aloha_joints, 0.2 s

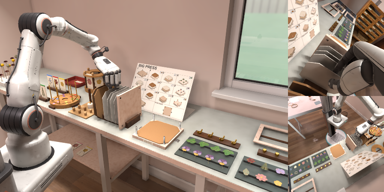R joints 1 22 92 -65 99 88, 592 -140 190, -1 1 -100, -35 -94 0, 3, tips 21 49 177, 22 85 179, 9 62 105, -14 57 94, -30 55 85. Torso joints 477. Base. Camera -538 -651 664, 88 25 -39, 27 -96 -2
[0.019, 0.382, 1.600, -1.132, 1.730, 1.540, 0.02, 0.021, 0.049, 0.177, 0.022, 0.085, 0.179, 0.009, 0.062, 0.105, -0.014, 0.057, 0.094, -0.030, 0.055, 0.085, 0.477, 0.000, 0.000, 0.000]

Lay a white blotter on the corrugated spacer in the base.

[0.019, 0.383, 1.599, -1.132, 1.731, 1.539, 0.00, 0.021, 0.054, 0.177, 0.023, 0.079, 0.179, 0.009, 0.063, 0.104, -0.014, 0.057, 0.093, -0.030, 0.055, 0.085, 0.477, 0.000, 0.000, 0.000]
